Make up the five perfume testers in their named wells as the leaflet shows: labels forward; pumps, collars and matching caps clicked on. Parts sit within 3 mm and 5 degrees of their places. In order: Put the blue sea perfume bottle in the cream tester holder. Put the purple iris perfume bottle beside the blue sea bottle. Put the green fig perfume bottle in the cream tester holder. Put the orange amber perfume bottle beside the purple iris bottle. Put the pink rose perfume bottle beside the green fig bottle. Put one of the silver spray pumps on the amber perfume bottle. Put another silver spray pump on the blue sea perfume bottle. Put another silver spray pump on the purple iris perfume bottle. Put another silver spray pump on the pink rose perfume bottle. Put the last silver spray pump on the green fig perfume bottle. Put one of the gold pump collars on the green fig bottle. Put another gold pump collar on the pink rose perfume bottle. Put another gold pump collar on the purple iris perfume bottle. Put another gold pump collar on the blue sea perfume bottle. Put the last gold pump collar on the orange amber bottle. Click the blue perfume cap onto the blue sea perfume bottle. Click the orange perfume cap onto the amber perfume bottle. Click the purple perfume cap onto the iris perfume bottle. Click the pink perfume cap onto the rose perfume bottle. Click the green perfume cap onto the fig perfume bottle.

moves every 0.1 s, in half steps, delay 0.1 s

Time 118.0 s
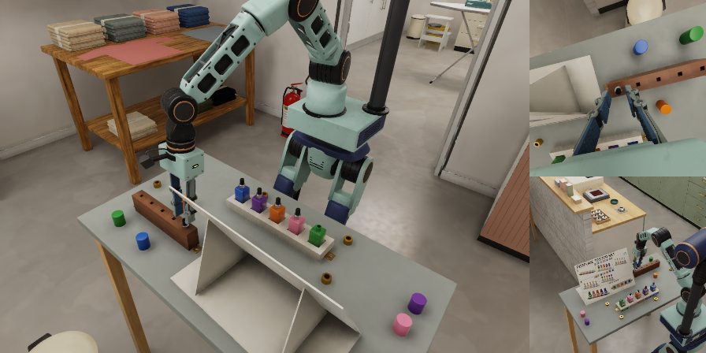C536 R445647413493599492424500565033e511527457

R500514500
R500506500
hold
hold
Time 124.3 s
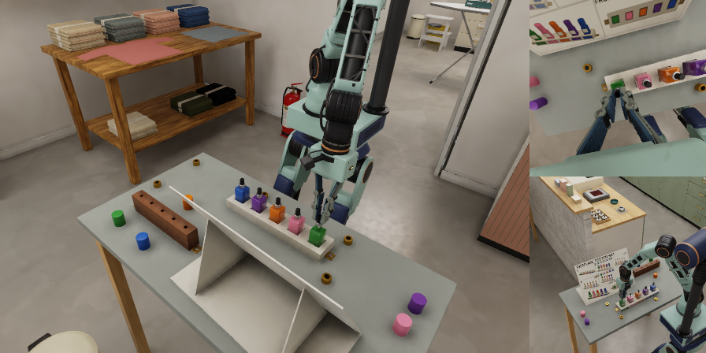C536 R533644409493599492424500565011e557508470

hold
R500500500
hold
R500500500
R500504500
R500508500
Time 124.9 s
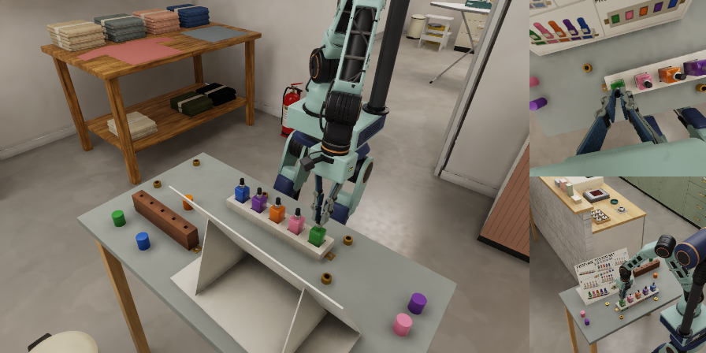C536 R533644409493599491424500565011e557508469

R500510500
R500510500
R500512500
R500510500
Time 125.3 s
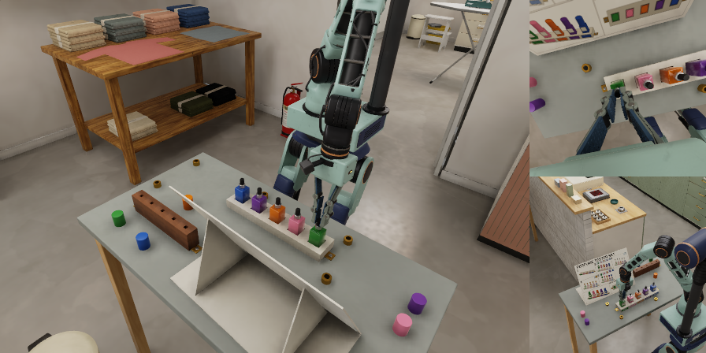C536 R533647409493599491424500565011e557509468

R500510500
R500514500
R500518500
R500522500
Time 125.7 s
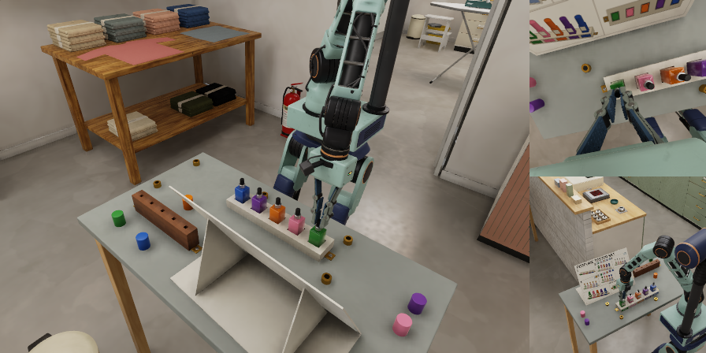C536 R533648409493599491424501565011e557509467

R500524500
R500502498
hold
hold
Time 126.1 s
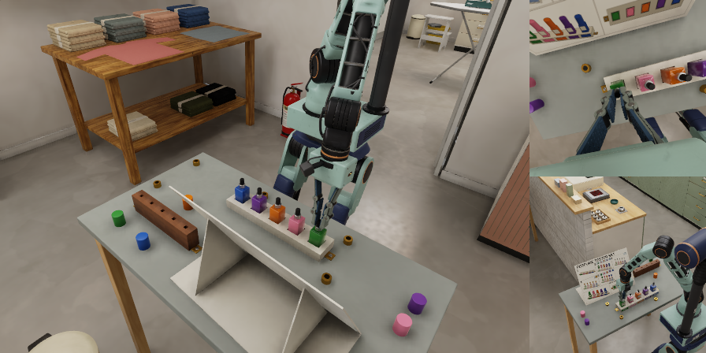C536 R533648409493599491424501565011e557509467

hold
hold
hold
R500500502500500500534
hold
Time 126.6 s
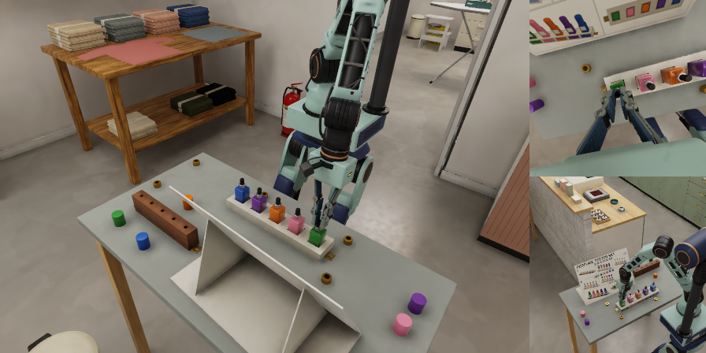C536 R533648409493599491424500565011e556510467

hold
hold
hold
hold
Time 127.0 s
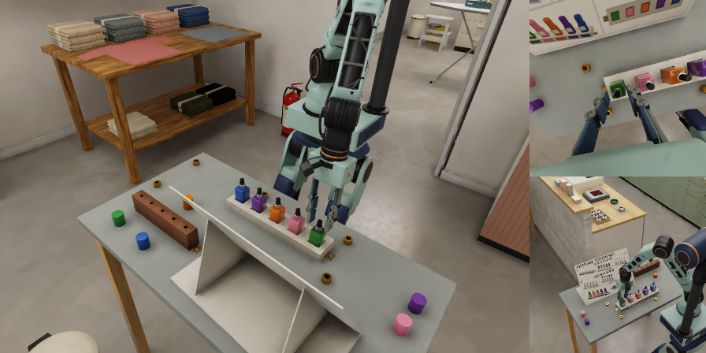C536 R533648409493599491424500565046e556509467

R500494500
R500478500
R501462494
R504460472502500498500
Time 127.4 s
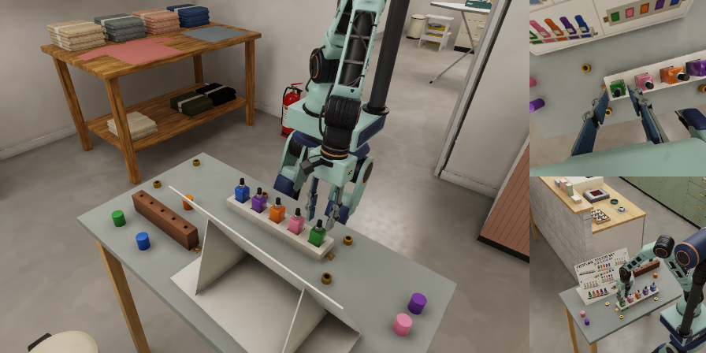C536 R533647409493599491424500565046e556508468

R505474446505500497500
R508510426507500495500
R510540416507500495500
R510558416507500495500
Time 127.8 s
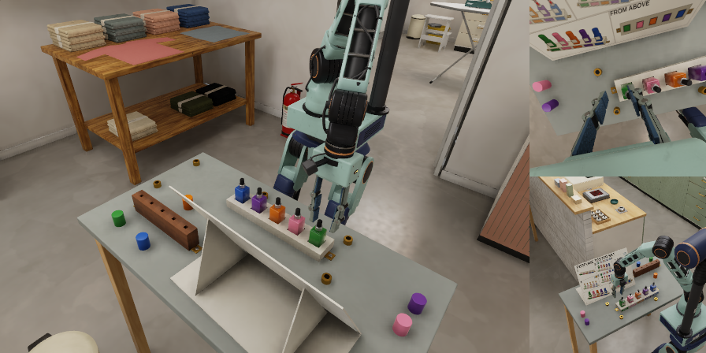C536 R534641398495600494424500565045e557511464

R509564426506500493500
R505562448503502495500
R502552470501500496500
R502538488
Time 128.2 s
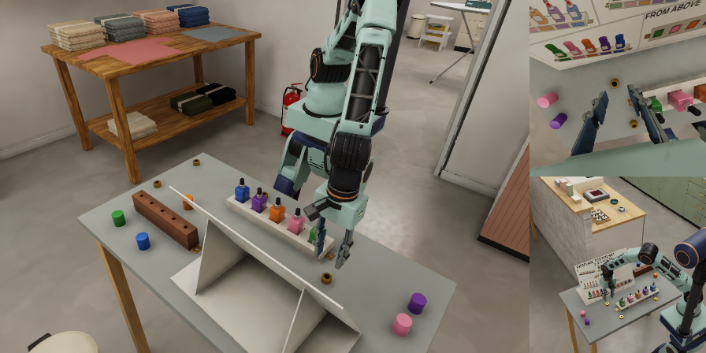C536 R535653384499600500424499565045e555527447

R500526498
R500514500
R500508500
hold
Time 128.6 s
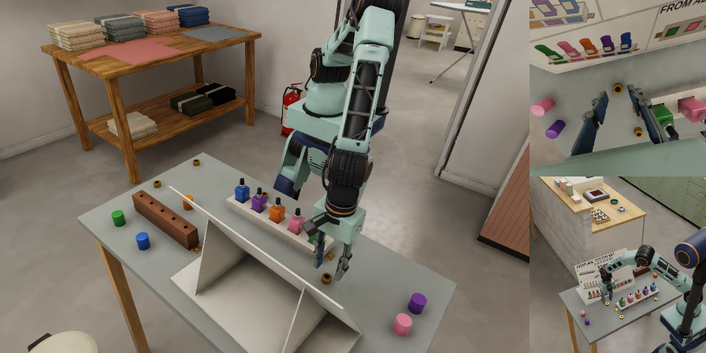C536 R535661381500600500424500565046e554531444

hold
hold
R500510500
R500522500
